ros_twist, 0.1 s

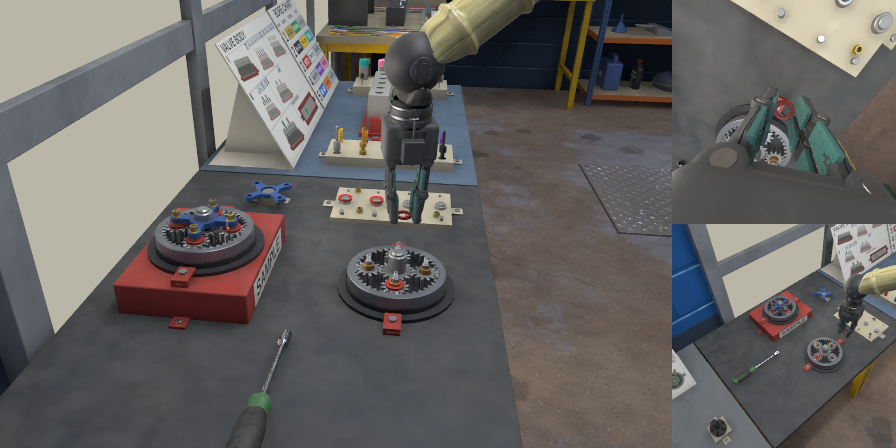R 664 -369 78, 1 0 -100, -92 -40 -1, 24. Base. Camera 456 475 509, 32 -82 -47, -93 -36 0

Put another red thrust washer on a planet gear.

twist: {linear: {x: -0.033, y: 0.219, z: 0.030}, angular: {x: 0.00, y: 0.00, z: 0.00}}
gripper: {position: 0.000}
cmd_vel: {linear: {x: 0.000, y: 0.000}, angular: {z: 0.00}}
